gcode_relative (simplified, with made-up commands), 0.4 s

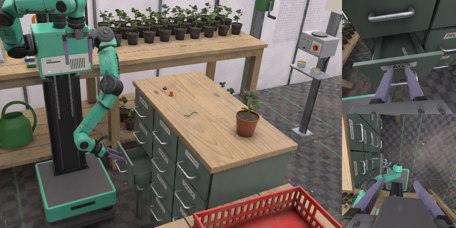R 391 3 1137, 0 0 -100, 0 -100 0, 80. L 339 186 574, 2 81 -59, 100 -5 -2, 31. Camera 1737 -277 1669, -77 40 -49, 44 90 6

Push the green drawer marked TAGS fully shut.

T1 G91 G1 X0.0 Y0.1 Z0.0
T2 G91 G1 X-0.6 Y67.5 Z-2.3 A11.4 B-1.9 C-1.2 S30.4
